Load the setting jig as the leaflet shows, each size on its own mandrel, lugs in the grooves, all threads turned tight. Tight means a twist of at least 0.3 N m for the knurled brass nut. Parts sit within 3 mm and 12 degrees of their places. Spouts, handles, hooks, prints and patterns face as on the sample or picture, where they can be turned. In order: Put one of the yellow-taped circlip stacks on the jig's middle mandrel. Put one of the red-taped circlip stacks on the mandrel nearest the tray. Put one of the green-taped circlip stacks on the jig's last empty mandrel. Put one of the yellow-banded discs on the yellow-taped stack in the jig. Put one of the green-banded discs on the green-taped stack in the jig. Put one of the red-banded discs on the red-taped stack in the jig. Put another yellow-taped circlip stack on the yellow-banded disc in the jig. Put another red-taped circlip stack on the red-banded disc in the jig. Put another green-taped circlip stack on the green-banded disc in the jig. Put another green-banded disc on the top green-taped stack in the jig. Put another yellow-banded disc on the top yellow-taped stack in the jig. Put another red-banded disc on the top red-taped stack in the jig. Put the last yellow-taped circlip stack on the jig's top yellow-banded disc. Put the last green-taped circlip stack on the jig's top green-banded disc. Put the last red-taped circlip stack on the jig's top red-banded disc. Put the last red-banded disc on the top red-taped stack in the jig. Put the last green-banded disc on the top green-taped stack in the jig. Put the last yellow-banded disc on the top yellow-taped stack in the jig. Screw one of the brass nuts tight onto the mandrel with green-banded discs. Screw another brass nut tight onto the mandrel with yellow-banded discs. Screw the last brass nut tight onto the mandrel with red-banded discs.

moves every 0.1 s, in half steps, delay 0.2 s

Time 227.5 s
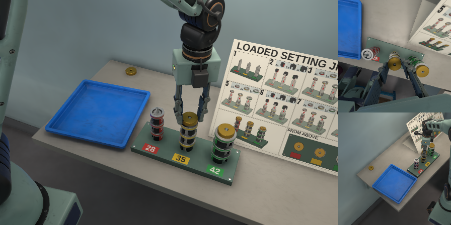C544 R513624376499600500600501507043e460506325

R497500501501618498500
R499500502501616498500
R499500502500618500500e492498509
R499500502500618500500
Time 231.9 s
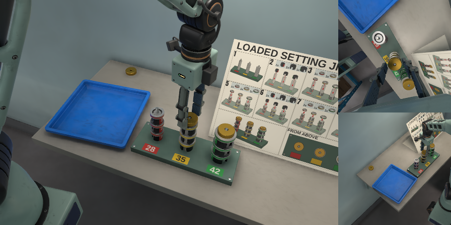C544 R513624376500600500552500585052e462506321

R499502502500382500500e520508477
R499502502499380502500
R500500500499390502460
R500500500500432500460
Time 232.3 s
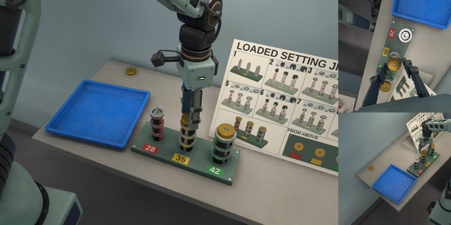C544 R513624376500600500465500594052e466507317

R500500500500476500460
R500500500500496500460
R500500500500500500490
R500500500500502500490
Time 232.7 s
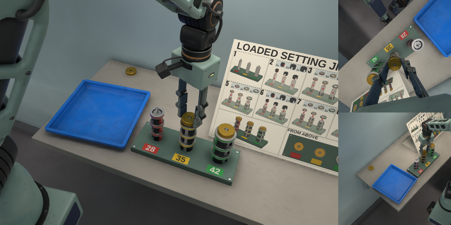C544 R513624376500600500430500572043e469508314

R500500500500502500490
hold
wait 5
R500500500500550500500
R500500500501600498500
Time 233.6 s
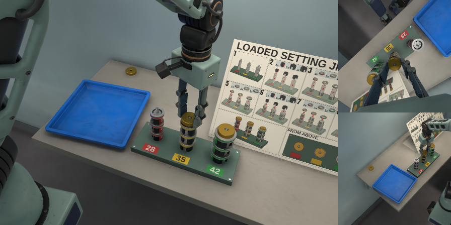C544 R513624376500600500430500572042e469508315

R500500500501618498500
R498500499503618499500
R498500499502618501500
R500500500502620501500
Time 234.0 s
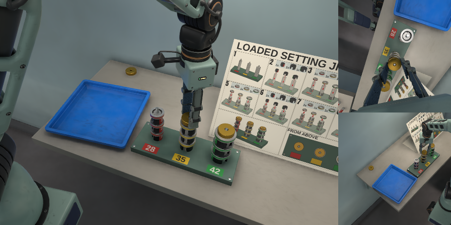C544 R513624376500600500482500598042e466507318

R500498500502618501500
R500498500501618498500
R498498499501620498500
R498498499503620499500
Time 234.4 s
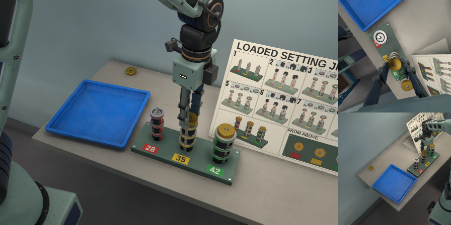C544 R513624376500600500565500576042e462506322

R498498499503618499500
R498498499501618498500
R498498499501618498500
R498498499501618498500
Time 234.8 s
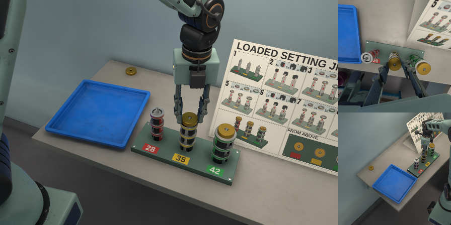C544 R513625376500600500600500496042e459505326

R498498499501620498500e490498508
R497498501500618500500
R497498501502620501500
R497498501502620501500
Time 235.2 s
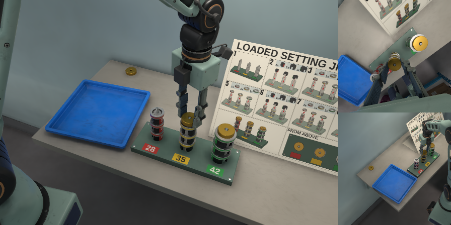C544 R513625376500600500560500420042e457505328

R497498501503620499500
R497498501503618499500
R497498501503618499500
R499498502504618500500
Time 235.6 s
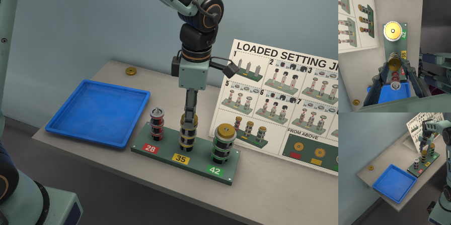C544 R513625376500600499484499401042e454505332

R499498502504620500500
R499498502503620499500
R499498502503620499500
R499498502503618499500
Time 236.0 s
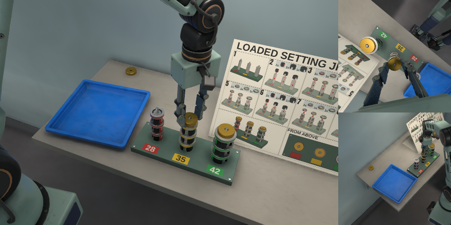C544 R513625376500600499408499460042e452506335

R499498502501618498500
R499498502501610498510
R499498502501568498500
R500500500500524500500
